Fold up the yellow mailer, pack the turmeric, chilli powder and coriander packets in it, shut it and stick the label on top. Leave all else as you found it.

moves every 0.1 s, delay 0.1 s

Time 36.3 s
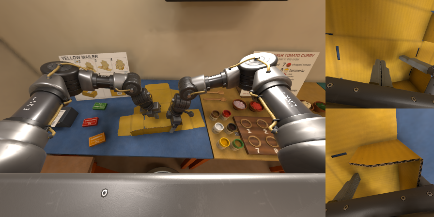C554 R511654326479598495513498401098e579557328 L490647336532595504595468501000e412563325 E500554

L468456478503492510500
L465467465502494513500e500460500
R501509501e496502500 L465482454500496514500e512462501
L466492448499498514500e522459503
L465498445498498515500e538458503
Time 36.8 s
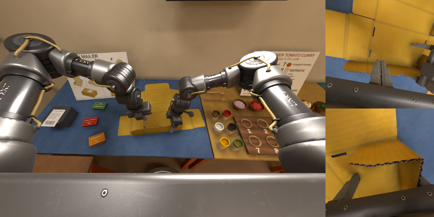C554 R511654326480598496513498401098e579557328 L474629319513599511598486511000e409543325 E500554

L467504447498498515500e548470504
L474522462500499512500e549495506
L482540480502500507500e540525507
L490552496503500503500e523548507
L493551507504500500500e500554504
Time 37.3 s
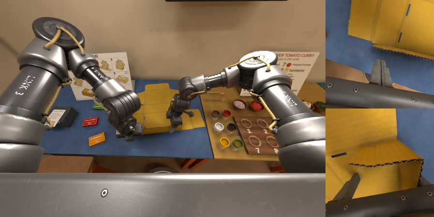C554 R511654326479598496513498401099e578556328 L462640299495599513599504513000e429536328 E500554

L491535520503501496500e462540498
L489515531501501492500e432519491
L493503537499501490500e427508484
L501500536497501489500e439502484
L512498536494501490500e460499488
